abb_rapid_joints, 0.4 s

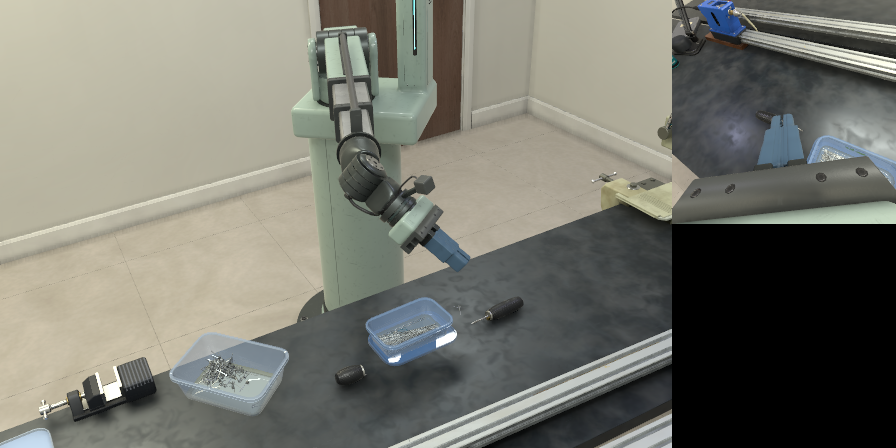R joints -21 90 119 119 50 -66 109, 768 438 121, 13 80 -59, 99 -16 0, 2. Camera 1733 593 792, -80 -31 -52, -32 94 -7
MoveAbsJ [-20.9,89.9,118.7,118.7,50.0,-65.8,109.0], vmax, fine, tool0;
g_MoveTo 2.3;

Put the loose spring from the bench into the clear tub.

MoveAbsJ [-23.0,88.7,97.2,97.2,44.9,-53.0,120.2], vmax, fine, tool0;
g_MoveTo 40.3;
